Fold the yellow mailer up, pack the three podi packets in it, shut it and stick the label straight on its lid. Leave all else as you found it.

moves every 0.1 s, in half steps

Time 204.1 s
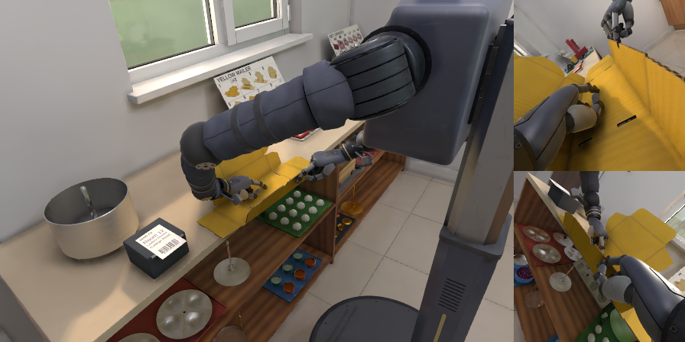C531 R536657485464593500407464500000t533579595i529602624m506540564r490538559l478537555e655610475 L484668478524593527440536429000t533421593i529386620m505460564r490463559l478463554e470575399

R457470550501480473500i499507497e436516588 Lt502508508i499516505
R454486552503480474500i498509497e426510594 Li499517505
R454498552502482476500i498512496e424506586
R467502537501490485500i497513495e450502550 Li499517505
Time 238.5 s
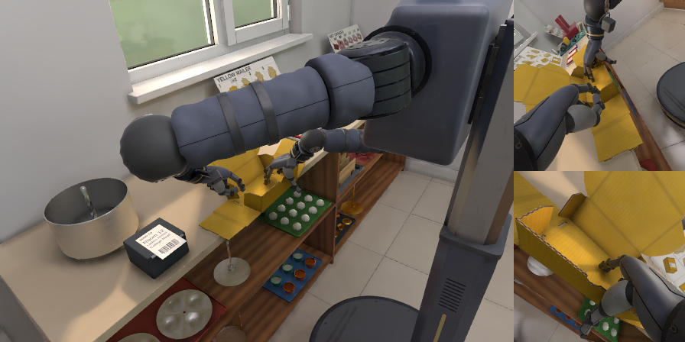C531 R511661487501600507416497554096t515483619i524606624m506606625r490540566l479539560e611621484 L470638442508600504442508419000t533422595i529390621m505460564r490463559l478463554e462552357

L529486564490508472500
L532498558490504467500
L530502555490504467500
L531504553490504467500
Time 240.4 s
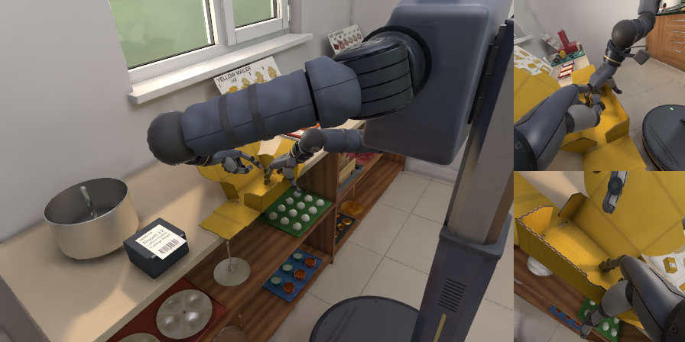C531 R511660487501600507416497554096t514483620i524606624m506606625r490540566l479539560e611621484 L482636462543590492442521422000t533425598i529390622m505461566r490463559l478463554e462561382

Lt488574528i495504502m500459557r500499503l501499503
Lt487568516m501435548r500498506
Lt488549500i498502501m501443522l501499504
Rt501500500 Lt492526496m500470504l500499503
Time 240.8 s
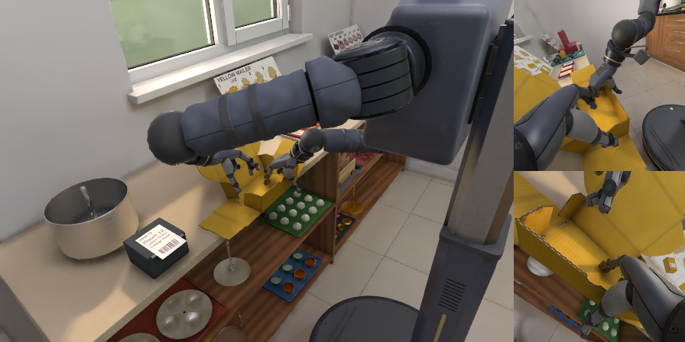C531 R511660486501600507416497554096t514483620i524606624m506606625r490540566l479539560e611621484 L482636462543590492442521422085t520500626i524393624m506405626r490461564l479462557e462561382

Rm500492502 Lm500488499
Lr500499501
hold
hold
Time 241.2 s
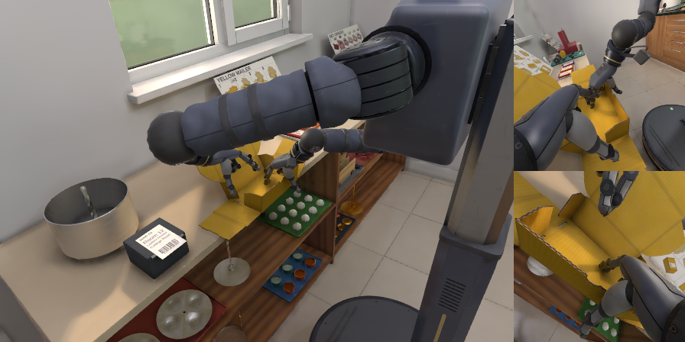C531 R511660487501600507416497554096t515483620i524606624m506606625r490540566l479539560e611621484 L482636462543590492442521422096t515512623i523394624m506394626r490460566l478461560e462561382

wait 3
Rt499500500
hold
Rt500505503i499492501m500491501
R504522500t500506503m500488500
R504522502i500493501m500489500
R504520502t500503501i500495500m500493501
R504520502m500493501
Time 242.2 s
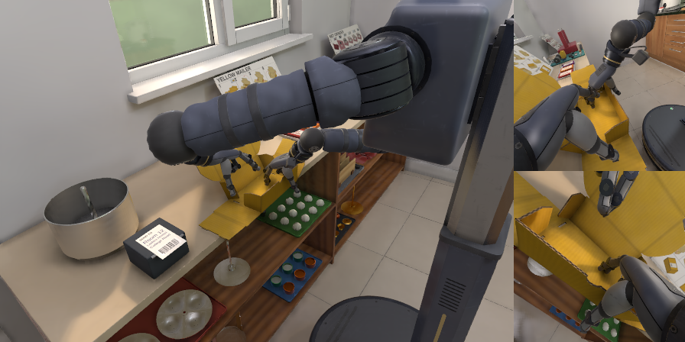C531 R511661487501600506416497554096t515488623i524600625m506603624r490540566l479539560e610621484 L482636462543590492442521422096t515512623i523394624m506394625r490460566l478461560e462561382

R503520504t500511503i500494501r500500499
R503520504r500500498l500500498
R503522504t500510502i500494501m500494501
R503522504t501506501i500495501r500501498
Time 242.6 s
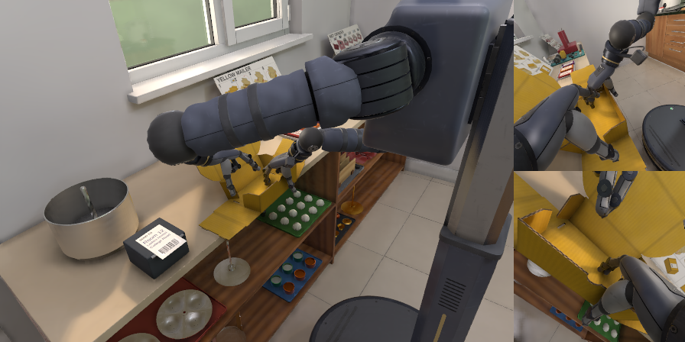C531 R510660487501600506416498554085t514498625i524597625m506600625r491540565l479539558e610621484 L482636462542590492442521422096t515512623i523394624m506394625r490460566l478461560e462561382

Rt501505501i500495501m500495501r499501498l500501498
R504522502t501505501i500495501m500494501
Rt500504500i500494501m500494501r500500498
Rt500504500l501500499
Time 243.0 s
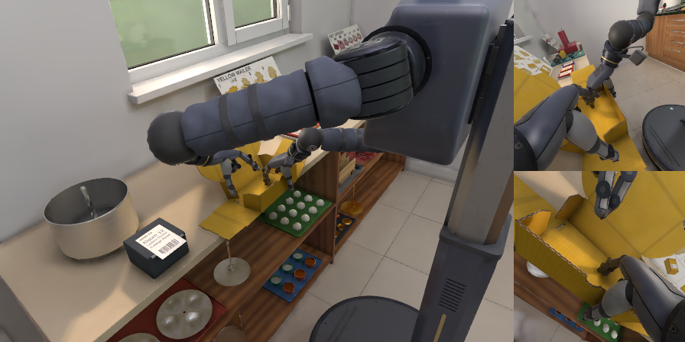C531 R509660488501600506416497554076t516504627i523594625m506597625r490541562l478540556e609620484 L482636462542590492442521422096t515512623i523394624m506394625r490460566l478461560e462561382

Rt500504500i500494501m500494501r500500498
Rt500504500i500493501m500493500l501500499
Rt500504500m500493500l500500499
Rt500505500i500492501m500492500r500501498l500500499
Rt500506499i500491500m500493500l500501498
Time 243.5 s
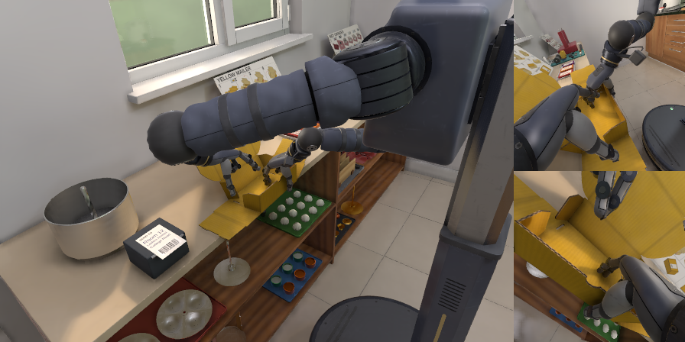C531 R509660488501600506416497554069t516509626i523594625m506593625r490541561l479540555e609620484 L482636462543590492442521422096t515512623i523394624m506394625r490460566l478461560e462561382

Rt500507499i500489500r500501498
Rt499501499i500491500m500496500r500501497l500501498
Rt499499499i500490500m500495500l500501498
Rt499497499i500491500m500496500 L496514503
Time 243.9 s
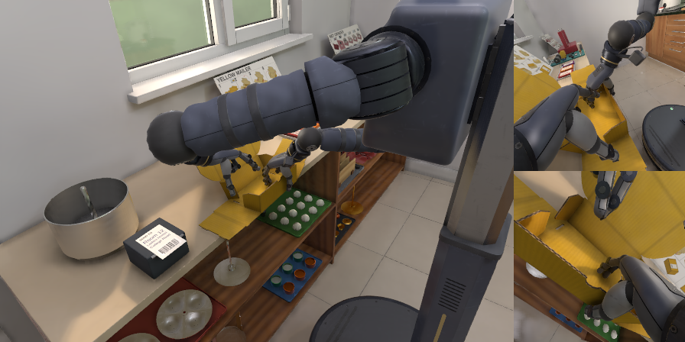C531 R509660488501600506416497554066t516511625i524593625m506590625r490542558l478541553e609620484 L482636462543590492442521422096t515512623i523394624m506394625r490460566l478461560e462561382

Rt499496500r500500501l501500500 L492548507
Rt500497500i500491501m500496501l501499502 L491570509
Rr500499503l501499503 L493562505
Rt500499499r500499503l500499503 L500542500
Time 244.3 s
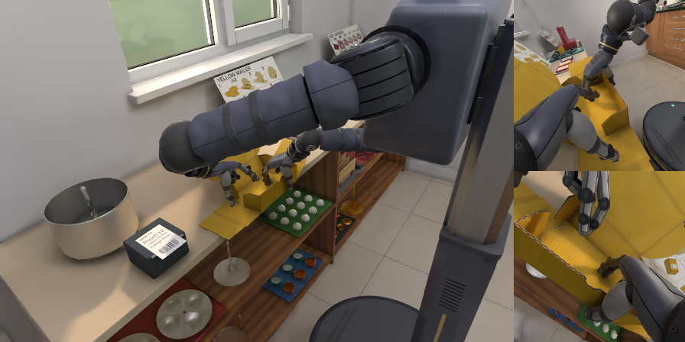C531 R509660488501600506416498554069t515507625i524592625m506590625r490542559l479541554e609620484 L480648463543590492442521422096t515512623i523394624m506394625r490460566l478461560e465569387

Ri500492501m500497501r500499503l500499503 L512524495
Rt500499500r500499503 L519514490
Rt500499500l500499502 L520516488r500500501
Rt500499500r500500502 L522518489498500499500
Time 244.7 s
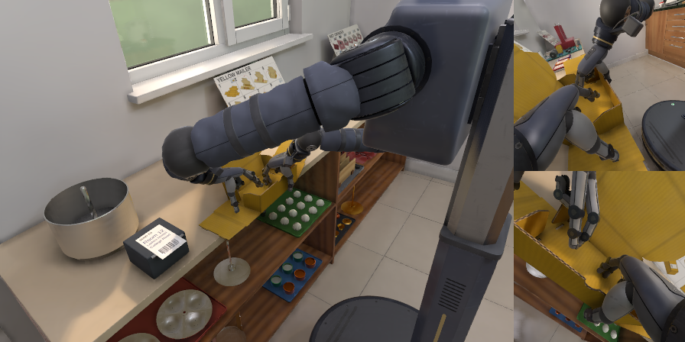C531 R509660488501600506416498554071t515506625i524593625m506590625r490540563l479540557e609620484 L484652461542590492441521422096t515512623i523394624m506394625r490460566l479461559e465571385

Rl500500501 L521518491
Rr500500502 L518518492
Rl501500501 L513516493
L508514498
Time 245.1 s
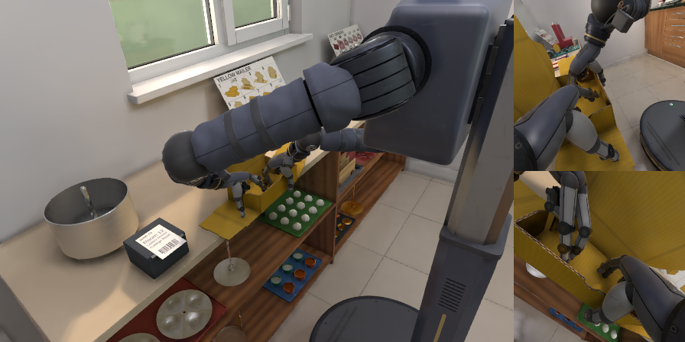C531 R509660488501600506416498554071t515505624i524593625m506590625r490540565l478539558e609620484 L488655459542590492442521422096t515512623i523394624m506394625r490460565l479461559e465572384

L509516500
L512520504l500500501
Rt500497500i500496501m500502501 L514520508
Rt500494500i500502501m500505501 L513518505
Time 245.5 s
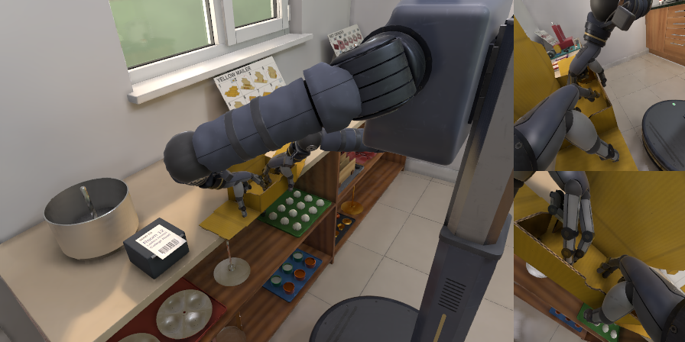C531 R509660488501600506416498554072t515505624i524593625m506590625r490540565l479539558e609620484 L489655461541591494442521422096t515512623i523394624m506394625r490460564l479461558e466573385

Rt500494500r500500501l500500501 L509518500r500500503
Rt500495500i500502501m500505501 Ll499500502
Ri500501500m500505501 Lr499500504
Lr499501504l499500502
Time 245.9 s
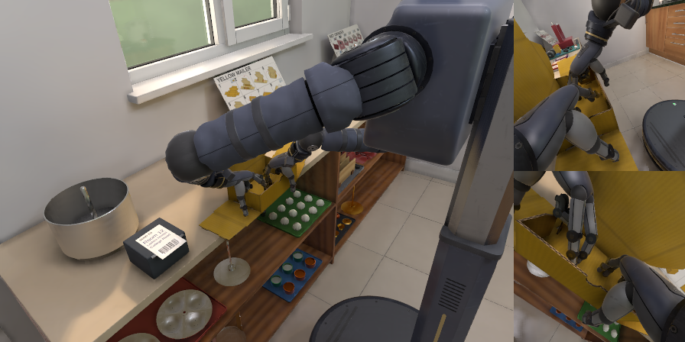C531 R510660487501600506416498554081t515498624i524596626m506594625r490540566l479539559e609620484 L490655461541591494441521422096t515512623i523394624m506394625r490459564l479461559e466573385

Rm500505501 Ll500500502
R496502503500500500500 L496504503500500500500r500501504
Rm500505501
Lr501500503
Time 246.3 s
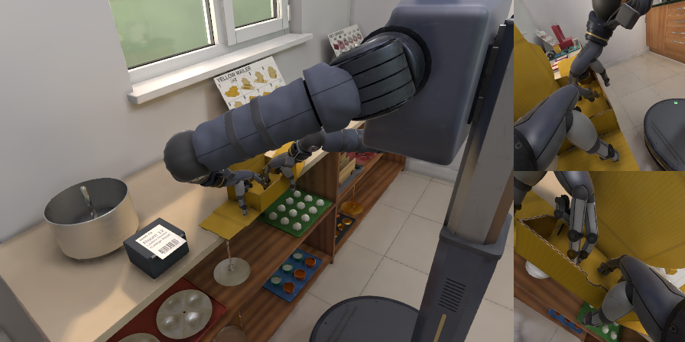C531 R509660488500600507416496554084t515498624i524596625m506597626r490540566l479539559e610621484 L490655462540592494441521422096t515512623i523394624m506394625r490460567l479461560e466572385

Ri500499500m500499500
Ll499501501
Lr500500501l499501500
R503510499497500494500m500498500 L503512495496500495500
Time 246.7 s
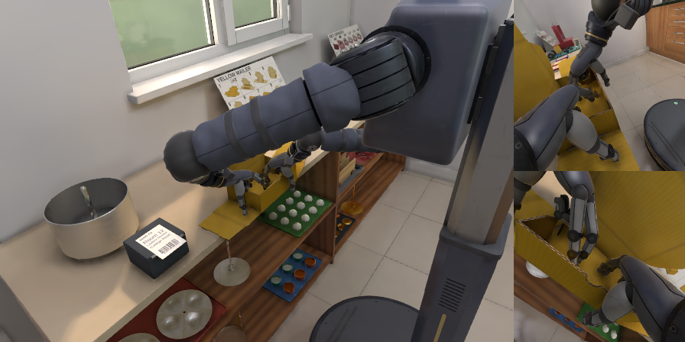C531 R509660488500600506416497554084t515498624i524595625m506598625r490540566l479539559e609621484 L489655462540591494441521422096t515512623i523394624m506394625r490460568l479461561e466572385

R510522499495500488500m500498500 L508520489493500492500r499500500
R512526499495500488500m500497500 L508522489493500492500
Rm500495501 Ll499500500
L506520489494500494500r500500502
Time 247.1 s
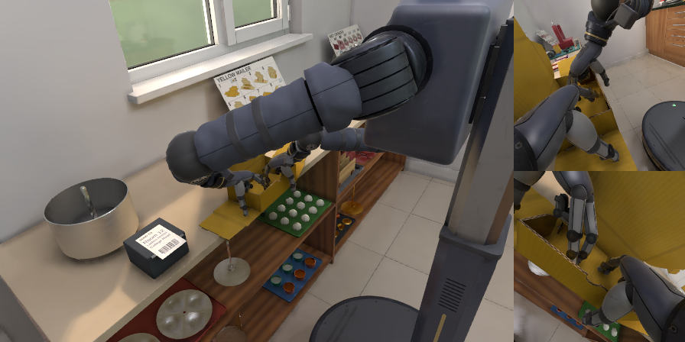C531 R510660487502600505416499554086t515498624i524598625m506600624r490540566l479539559e609620484 L490655461542590493442521422096t515512623i523394624m506394625r490460565l479461560e466573386

Ri500497501m500492501
Ri500497501
Ri500497501m500491501 L507520492
Ri500496501m500491501 Lr501500503
Rm500490501
Rm500490502 Lr501501504l500500502
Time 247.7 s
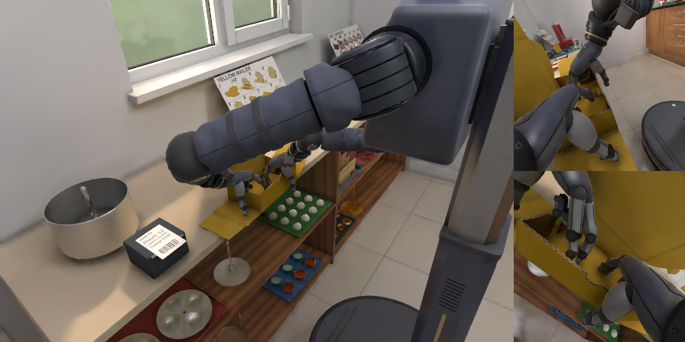C531 R509660488501600505416498554084t515498624i524596625m507598625r490540566l479539559e609620484 L490655461542590493442521421096t515512623i523394624m506394625r491460564l479461559e466573386

Ri499496501m500490502
Ri499496501m500490502 Lr500501505l499500502
Ri499496501m499490501
Rt500501500m499491501
R507510499t500509500i500491500m500488500 Lr499500505
R504484497t500512500i500489500m500487500e483494518
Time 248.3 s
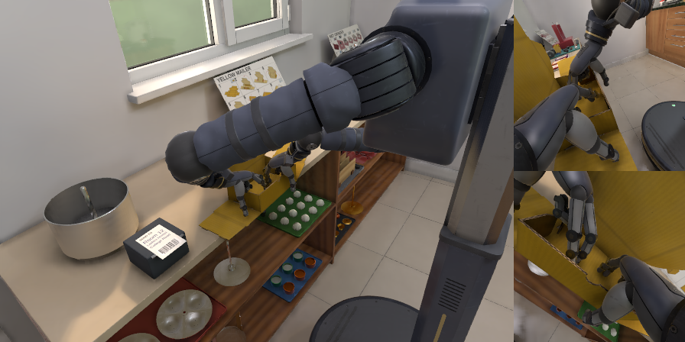C531 R510660487504600505416501554075t515502624i524593626m506591625r490540566l479539559e609621484 L490655461542590493442521422096t515512623i523394624m506394625r490460565l479461560e466573386

R508450498t500512500m500488500e486492526
R517416502497498496500t500511500i500490500m500488500
R526416512497488501500t500510500i500489500m500494500
R529436527498476504500t500503500m500495500
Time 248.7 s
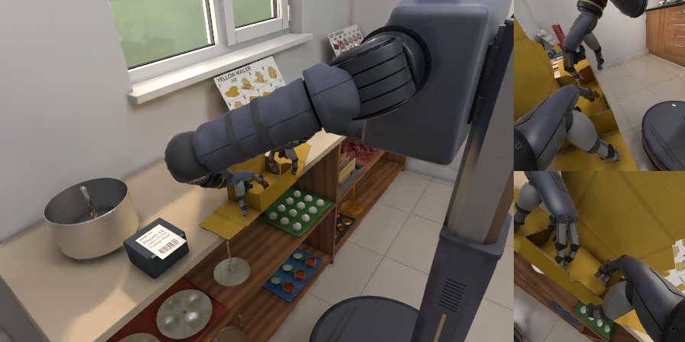C531 R514644489504600503413502549048t515516624i524578626m506578625r490540566l479539559e609619490 L490655461542590493442521422096t515512623i523394624m506394625r490460566l479461560e466573385

R529460539499468506500t500502500m500497500
R527476542498466508500t500499500m500499500
R523484542497466510500t500509499i500495499m500496499r500500499l500500499 Lr501500504
R521486541497466510500t500503500i500500499m500499500r499500500l500500501
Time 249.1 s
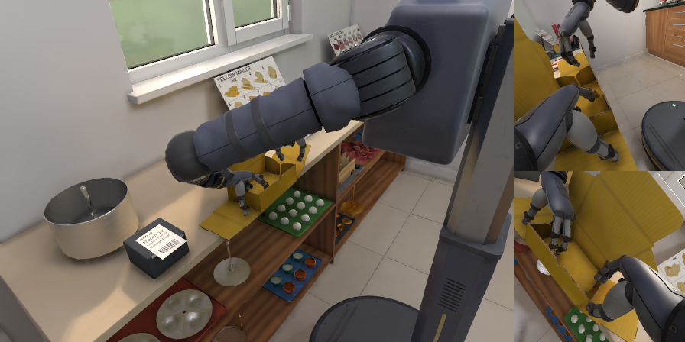C531 R520638498497600502403496525040t515519624i524573625m506575625r490540565l479539559e620613503 L490655462542590493442521422096t515512623i523394624m506394625r490460566l479461560e466573386

R521486541497466510500t500508499i500496499m500495499r500500499l500500499 Ll499500500
R521486541499466511500t500498500i500503500m500500501r500500501l500500501 Lr500501504
R521488541499466511500
R523488542497464510500
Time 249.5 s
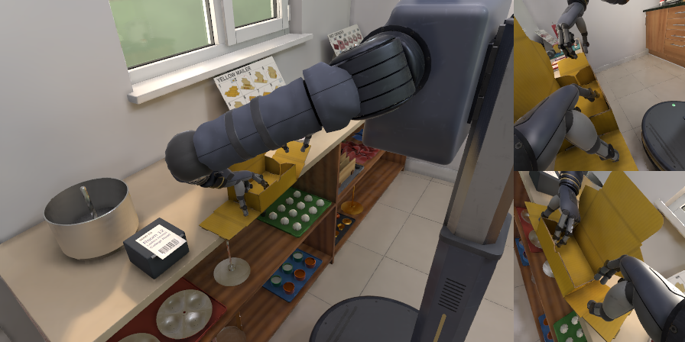C531 R524636505490599500401490502039t515520624i524574625m506574625r490540566l479539559e631602516 L490655462542590493442521422096t515512623i523394624m506394625r490460566l479461560e466573386

R522486544498464508500m500501500
R520486543498466508500 Ll498501501
R521488541495466509500 Lr500500503
R525488543496466512500
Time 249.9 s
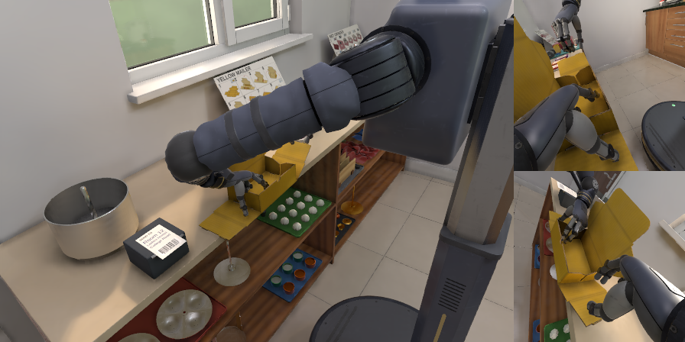C531 R530632516483598494406482473041t515519624i524575625m506575625r490540566l479539560e638589526 L490655462542590493442521422096t515512623i523394624m506394625r490460566l478461560e466573386

R535496549492472514500
R549506556488480518500
R561520556480492524500
R565530551478504524500
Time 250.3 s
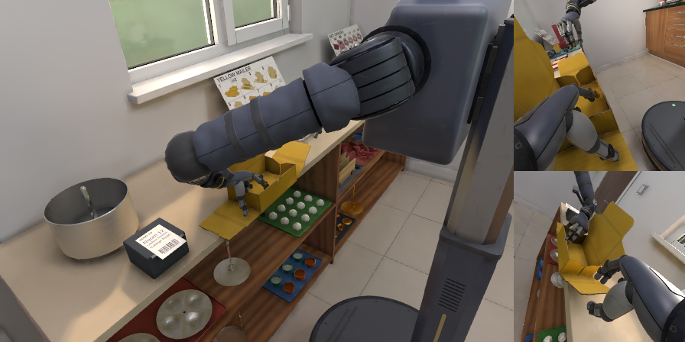C531 R541634527469593482413464466042t515519624i524575625m506575625r490540566l479539560e648581526 L490655462542590493442521422096t515512623i523394624m506394625r490460566l478461560e466573386

R565538549476512523500
R561546547476512523500
R536562535482510517500
R495580518488504509500 Ll499501501
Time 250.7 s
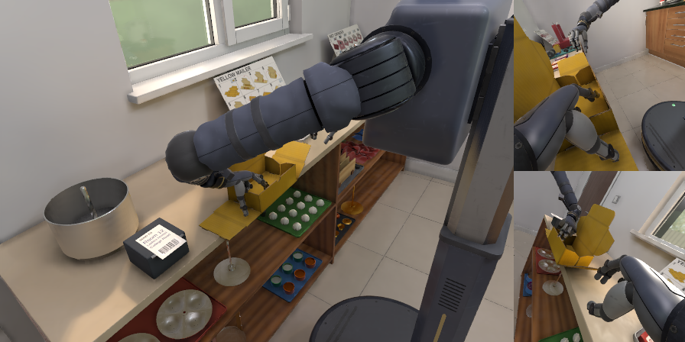C531 R551645536453584472417447480042t515519624i524575625m506575625r490540566l479539560e653590516 L490655462542590493442521421096t515512623i523394624m506394625r490460566l478461560e466573386

R460570490
R441540461
R451514460
R477504479
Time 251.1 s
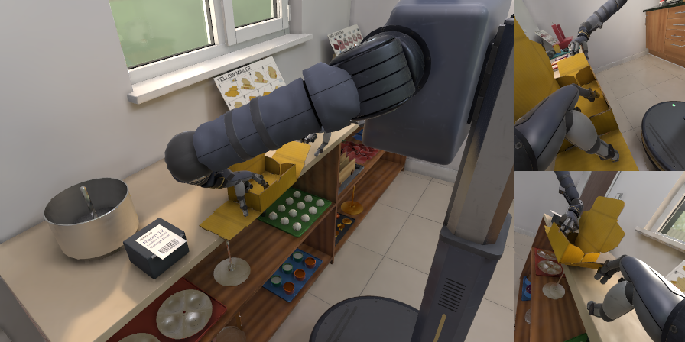C531 R541653530453583471418447479042t515519624i524575625m506575625r490540566l479539560e644599513 L490655461542590493442521422096t515512623i523394624m506394625r490460566l478462560e466573385

hold
Lr499500503
hold
hold
